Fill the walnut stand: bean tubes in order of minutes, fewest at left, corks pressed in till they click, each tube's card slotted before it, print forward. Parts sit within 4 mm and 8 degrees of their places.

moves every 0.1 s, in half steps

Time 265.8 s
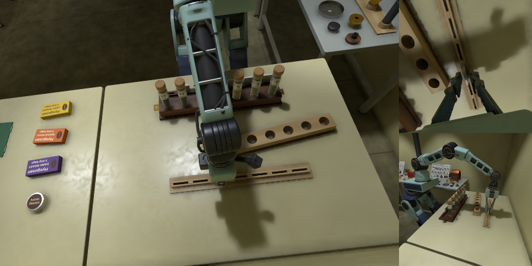C564 R503670297500600500509500400023e492563376

hold
R500500500500500500477
hold
hold
hold
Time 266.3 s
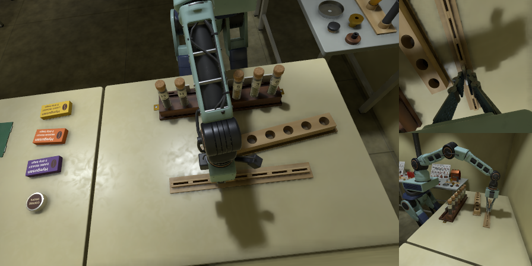C564 R503670297500600500509500400004e492563376

hold
hold
hold
hold
R500486500
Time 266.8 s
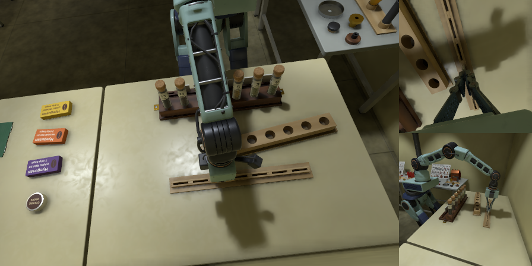C564 R503670297500600500509500400004e492563376

R497468501
R490448520
R479436542
R466436561
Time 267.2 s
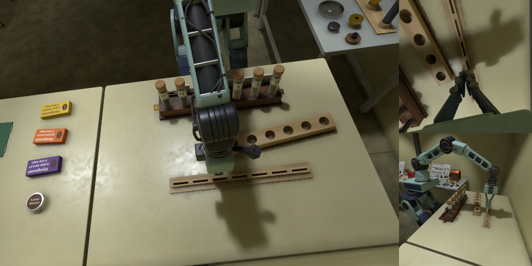C564 R502662300500600500509500400004e490552381

R457444577
R455452584
R454452586
R454452586
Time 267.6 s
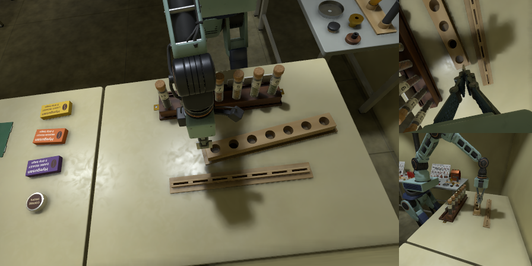C564 R493649316500600499509499400004e483533395

R452452586
R453452584
R453452584
R454452586
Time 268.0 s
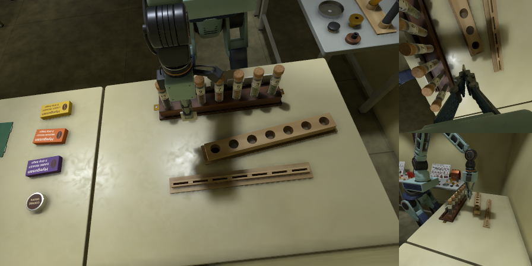C564 R481637337500600499509499400004e480518412

R454454586
R453458584
R452462588
R451476590
